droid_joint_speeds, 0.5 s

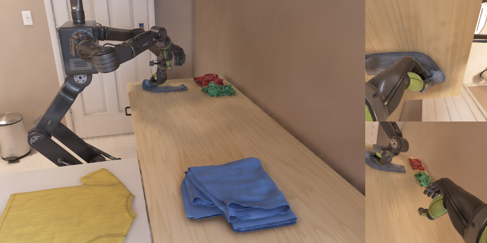R joints 84 71 -72 112 97 -55 -6, 476 -232 1031, 12 13 -98, 68 71 18, 43, tips 15 18 124, 21 76 125, 4 76 125, -12 76 122, -28 78 109. L joints 81 20 -101 83 87 -101 9, 395 162 836, -50 75 -44, -24 36 90, 0, tips 15 -39 124, 21 -51 126, 2 -49 125, -13 -47 121, -27 -49 109. Torso joints 392. Base. Camera 227 -1776 1423, 17 90 -41, 98 -19 -2

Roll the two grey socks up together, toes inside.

[0.00, 0.00, 0.00, 0.00, 0.00, 0.00, 0.00, 0.55, 0.000, 0.000, 0.000, 0.000, 0.000, 0.000, 0.000, 0.000, 0.000, 0.000, 0.000, 0.000, 0.000, 0.000, 0.000, -0.07, 0.34, 0.15, 0.41, -0.21, 0.47, 0.07, 1.00, 0.000, 0.000, 0.000, 0.000, 0.000, 0.000, 0.000, 0.000, 0.000, 0.000, 0.000, 0.000, 0.000, 0.000, 0.000, 0.000, 0.000, 0.000, 0.000]
